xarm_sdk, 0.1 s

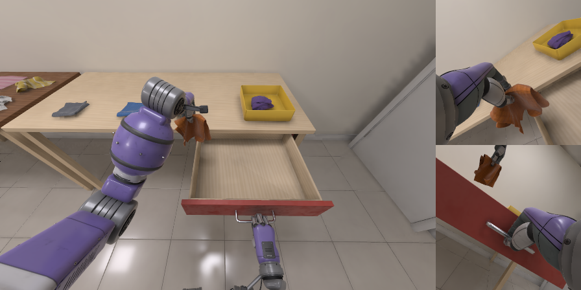R 323 -132 702, 71 0 -70, 70 1 71, 0, tips 15 45 122, 17 53 124, 4 51 123, -12 52 122. L 603 98 962, 24 0 -97, -97 0 -24, 3, tips 15 -38 124, 21 -55 126, 4 -55 125, -13 -50 122. Base. Head 0 48. Camera 173 0 1290, 67 0 -74, 0 -100 0
right.set_servo_cartesian([323.5, -131.6, 701.8, 134.6, 0.2, 90.4])
right.set_gripper_position(0)
right.move_thumb(15.2, 45.0, 122.4)
right.move_index(16.9, 53.2, 124.2)
right.move_middle(4.2, 50.6, 122.9)
right.move_ring(-12.0, 52.2, 121.9)
left.set_servo_cartesian([602.7, 98.5, 962.4, -166.0, -0.2, -90.2])
left.set_gripper_position(25)
left.move_thumb(15.1, -37.5, 124.4)
left.move_index(21.3, -55.2, 125.7)
left.move_middle(3.8, -55.4, 125.1)
left.move_ring(-12.7, -49.8, 121.8)
base.move(0.0, 0.0, 0.0)
head.move(0.1, 48.0)

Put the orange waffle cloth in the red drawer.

right.set_servo_cartesian([319.9, -131.7, 705.2, 135.1, 0.2, 89.9])
right.move_thumb(16.7, 51.5, 119.4)
right.move_index(17.9, 48.7, 122.7)
right.move_middle(4.3, 49.1, 122.4)
right.move_ring(-12.0, 50.2, 121.4)
left.set_servo_cartesian([601.5, 98.5, 963.2, -165.9, -0.2, -90.2])
left.set_gripper_position(7)
left.move_thumb(15.2, -39.7, 123.8)
left.move_index(21.1, -53.7, 124.9)
left.move_middle(3.9, -54.6, 124.8)
left.move_ring(-12.0, -50.2, 121.2)
base.move(0.1, 0.0, 0.0)
